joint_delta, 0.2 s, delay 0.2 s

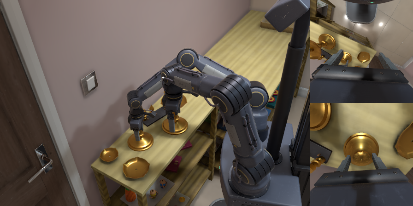R joints -4 64 6 66 -31 57 23, 599 -119 841, 0 0 -100, -5 100 0, 66. L joints -39 22 -1 98 -16 74 44, 375 26 1100, 0 0 -100, 0 100 0, 110. Torso joints 539. Base. Camera 157 971 1970, 24 -74 -62, -97 -24 -7

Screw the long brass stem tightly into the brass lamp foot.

R494472505503507526491500 B500500500
